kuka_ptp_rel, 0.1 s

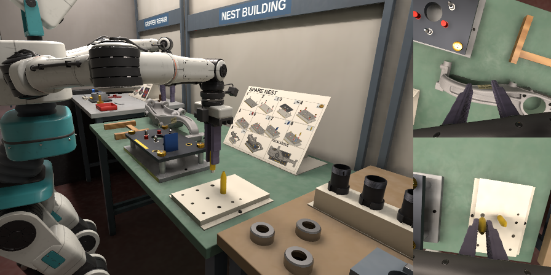R joints 102 64 -104 92 -85 86 24, 479 -390 89, 1 0 -100, 6 -100 0, 17. L joints 107 26 -102 63 -74 93 -116, 581 202 179, 0 0 -100, -48 88 0, 44. Torso joints 330. Base. Camera 98 -1013 384, 48 83 -30, 87 -50 0

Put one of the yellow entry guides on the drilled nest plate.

R: PTP_REL {A1 0.86, A2 -2.20, A3 1.01, A4 0.27, A5 0.94, A6 1.47, A7 2.53}
R: GRIP(0.2)
L: PTP_REL {A1 -0.03, A2 -0.02, A3 0.00, A4 -0.09, A5 0.00, A6 -0.01, A7 -0.07}
